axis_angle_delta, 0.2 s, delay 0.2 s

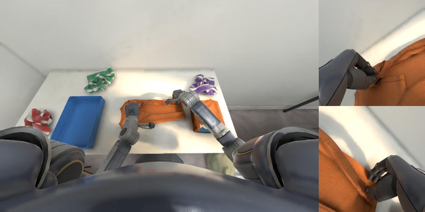R 473 -113 19, 0 0 -100, 98 18 0, 15, tips 15 31 124, 21 61 125, 4 61 125, -12 56 121, -28 58 109. L 396 138 57, 45 5 -89, -88 -10 -46, 0, tips 15 -42 125, 22 -50 126, 5 -48 126, -13 -47 122, -28 -49 109. Base. Head 0 62. Camera 96 0 660, 47 0 -88, 0 -100 0

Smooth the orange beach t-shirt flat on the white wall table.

right position: 0.0 0.0 -0.1; rotation: 0.01 1.00 -0.08 0.1; gripper: 1.5; thumb: 0.0 -0.1 0.0; index: 0.0 0.1 0.0; middle: 0.0 0.0 0.0; little: 0.0 0.1 0.0
left position: -2.9 -0.7 -1.6; rotation: 0.13 -0.91 0.38 5.5; thumb: 0.5 -3.7 -2.1; index: -0.3 2.1 -1.1; middle: -0.1 1.1 -0.6; ring: 0.0 0.0 0.0; little: 0.0 0.0 0.0
base: 0.0 0.0 0.0
